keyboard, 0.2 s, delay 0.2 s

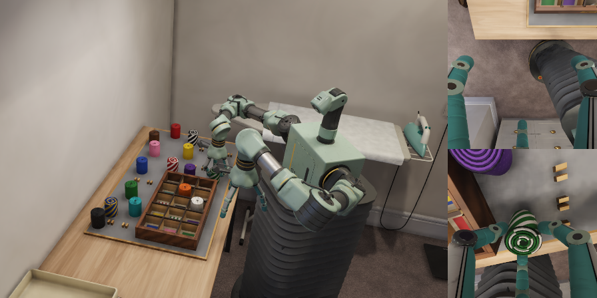R 75 1139 1564, 0 100 0, 84 0 54, 50, tips 0 -32 147, 29 17 147, -29 17 147. L 142 888 1058, 0 100 0, -33 0 95, 142, tips 0 82 147, 71 -41 147, -71 -41 147. Base. Camera 2014, 6 54 84, 99 -10 0

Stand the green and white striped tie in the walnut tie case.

R> r8 x16 thumb 0 7 -2 index -8 -4 -3 middle 8 -5 -3
